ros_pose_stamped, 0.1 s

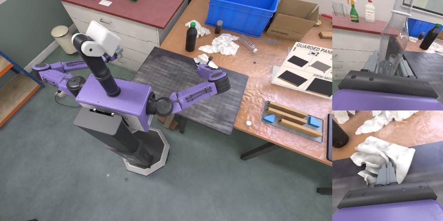R 636 -420 855, 76 -12 -64, -16 -99 -1, 3. L 567 284 964, 94 -31 -14, -32 -95 0, 50. Base. Camera -270 -372 1823, 42 15 -90, 27 -96 -4
right_pose: {position: {x: 0.6356, y: -0.4200, z: 0.8550}, orientation: {x: 0.902, y: -0.075, z: 0.424, w: 0.030}}
right_gripper: {position: 0.0032}
left_pose: {position: {x: 0.5667, y: 0.2836, z: 0.9636}, orientation: {x: 0.745, y: -0.122, z: 0.647, w: 0.104}}
left_gripper: {position: 0.0499}
base: {forward: 0.0000, left: 0.0000, turn_left: 0.000}

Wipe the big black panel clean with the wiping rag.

right_pose: {position: {x: 0.6197, y: -0.5146, z: 0.8509}, orientation: {x: 0.895, y: -0.140, z: 0.419, w: 0.066}}
right_gripper: {position: 0.0000}
left_pose: {position: {x: 0.5674, y: 0.2830, z: 0.9631}, orientation: {x: 0.746, y: -0.122, z: 0.647, w: 0.103}}
left_gripper: {position: 0.0440}
base: {forward: 0.0000, left: 0.0000, turn_left: 0.001}
